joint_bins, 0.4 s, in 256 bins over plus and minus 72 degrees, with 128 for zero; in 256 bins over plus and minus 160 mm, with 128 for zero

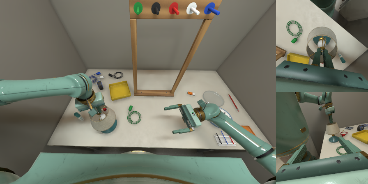R joints 2 50 -25 104 -72 85 -123, 288 -158 220, -16 98 -8, 99 16 -3, 110. L joints 77 58 -93 131 104 -100 127, 328 222 214, -1 0 -100, -37 93 0, 11. Torso joints 420. Base. Camera 114 2 669, 61 1 -80, 2 -100 0

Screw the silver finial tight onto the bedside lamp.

128 128 128 128 128 128 128 255 125 128 131 128 128 126 88 18 128 128 128 128
